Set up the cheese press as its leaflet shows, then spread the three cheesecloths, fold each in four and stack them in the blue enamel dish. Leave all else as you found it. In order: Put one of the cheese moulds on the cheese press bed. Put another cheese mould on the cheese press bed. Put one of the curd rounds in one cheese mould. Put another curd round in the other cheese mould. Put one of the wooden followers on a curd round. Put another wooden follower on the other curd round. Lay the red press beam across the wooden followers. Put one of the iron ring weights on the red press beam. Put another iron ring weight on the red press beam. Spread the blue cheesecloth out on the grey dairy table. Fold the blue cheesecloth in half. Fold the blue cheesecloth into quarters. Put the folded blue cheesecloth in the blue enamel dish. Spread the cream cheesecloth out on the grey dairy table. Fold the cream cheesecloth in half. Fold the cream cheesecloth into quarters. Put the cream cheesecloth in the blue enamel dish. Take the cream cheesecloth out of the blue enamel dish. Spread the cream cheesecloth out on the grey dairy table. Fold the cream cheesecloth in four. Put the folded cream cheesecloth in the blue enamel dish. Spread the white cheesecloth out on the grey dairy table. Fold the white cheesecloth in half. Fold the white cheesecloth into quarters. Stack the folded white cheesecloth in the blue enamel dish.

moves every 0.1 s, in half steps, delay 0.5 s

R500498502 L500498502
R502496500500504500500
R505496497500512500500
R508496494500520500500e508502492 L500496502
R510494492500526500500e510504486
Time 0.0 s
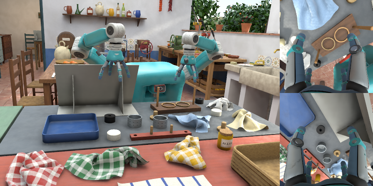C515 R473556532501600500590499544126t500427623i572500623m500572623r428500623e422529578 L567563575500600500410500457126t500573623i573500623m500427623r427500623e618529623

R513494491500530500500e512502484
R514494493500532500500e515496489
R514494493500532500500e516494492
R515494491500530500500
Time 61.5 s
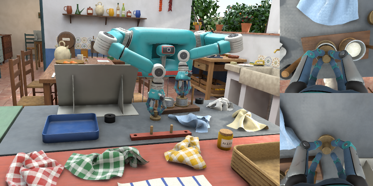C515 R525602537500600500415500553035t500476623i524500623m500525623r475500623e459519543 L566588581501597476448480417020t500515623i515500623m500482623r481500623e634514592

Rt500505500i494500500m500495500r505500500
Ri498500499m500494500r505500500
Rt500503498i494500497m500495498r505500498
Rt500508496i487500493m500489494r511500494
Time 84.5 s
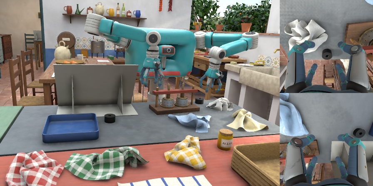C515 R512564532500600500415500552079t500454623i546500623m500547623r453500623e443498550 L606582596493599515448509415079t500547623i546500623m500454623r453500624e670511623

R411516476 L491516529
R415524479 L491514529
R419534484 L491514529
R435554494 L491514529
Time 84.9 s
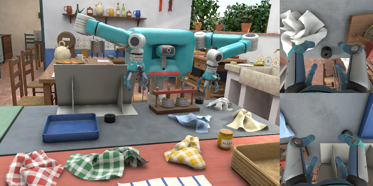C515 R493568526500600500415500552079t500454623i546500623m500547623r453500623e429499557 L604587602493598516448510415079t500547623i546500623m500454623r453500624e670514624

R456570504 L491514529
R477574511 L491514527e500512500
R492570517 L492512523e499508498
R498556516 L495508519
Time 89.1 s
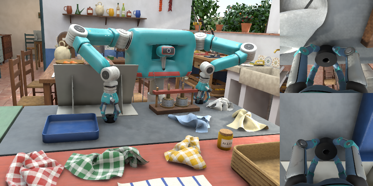C515 R468606523500600500415500552048t500469623i530500623m500530623r469500623e420513561 L600606615493598516448510415048t500529623i530500623m500468623r469500623e670529624

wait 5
R500478500 L500488498
R500456500 L502478499
R500434498 L503468497
R501420502 L501462496
R508416502 L502456492e499466496
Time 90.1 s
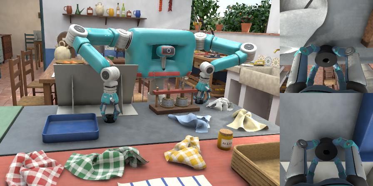C515 R468606523500600500415500552046t500470622i530500622m500530623r470500623e420513561 L600606615493598516448510415046t500529623i530500623m500469623r469500623e670529624

R516420504 L504456491e499466498
R529426507 L506460485e502470500
R542434512 L506466483e502474500
R554444515 L508468477
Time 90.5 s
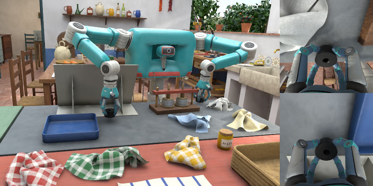C515 R468594523500600500415500552046t500470622i530500622m500530623r470500623e418507564 L601601614493598516448510415046t500529623i530500623m500469623r469500623e670525625

R562452517 L511472474
R566458518 L511476474
R567462519 L511476472
R567464521 L511476472
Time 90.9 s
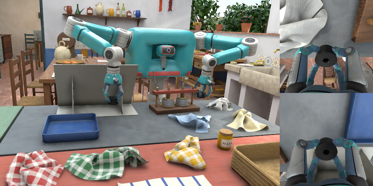C515 R474579524500600500415500552046t500470622i530500622m500530623r470500623e418501565 L602593611493598516448510415046t500529623i530500623m500469623r469500623e671519624

R569462519 L513476472
R569464519 L511476474
R567464521e549484475 L511476472
R567464523e551482477 L511476472
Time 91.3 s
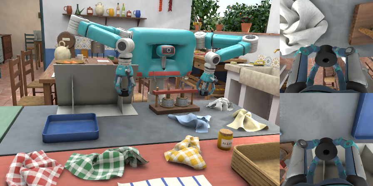C515 R488571528500600500415500552046t500470622i530500622m500530623r470500623e425500559 L604588604493598516447510416046t500529623i530500623m500469623r469500623e671515624

R566464524e553486478 L511474472
R565466528e552488480 L511474474
R563468536e554488482 L511474474
R561470544e551486486 L512474476
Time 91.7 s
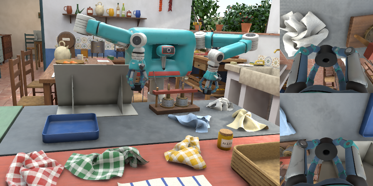C515 R503564532500600500415500552046t500470622i530500622m500530623r470500623e435497554 L607585598493598516447510416046t500529623i530500623m500469623r469500623e671512624

R558474547e552484488 L512470476
R555476553e552486490 L509468480i464499479r537499479
R550480558e549486493 L509466482t500474487i464499479r537499479
R544484562e548486495 L510464484i464499479r537499479
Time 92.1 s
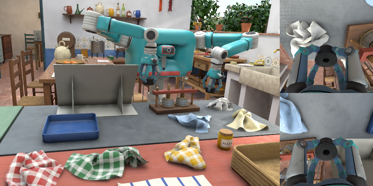C515 R517558538500600500415500552046t500470622i530500622m500530623r470500623e446495549 L609580592493598516448510415046t500529623i530500623m500469623r469500623e670510624

R541484566i464499480r537499479e548484497 L510462486i464499479r537499479
R541486568i464499480r537499479 L507462489i464499479r537499479
R539488567i464499479r537499479 L506462491i464499479r537499479
R536488562i464499479r537499479 L508462494i464499479m500537479r537498479
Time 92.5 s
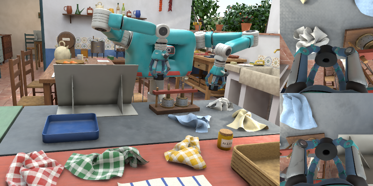C515 R529554548500600500415500552046t500470622i530500622m500530623r470500623e458492547 L611575587493598516447510416046t500529623i530500623m500469623r469500623e670507623

R531488557i464499480r537499479 L507466496i464498479r537498479
R524490545i464499480r537499479 L503472495i464498479r537498479
R517490531i464499480r537499479 L503478497i464498479r537498479
R508492516i464499480r537499479 Li464498479r537498479
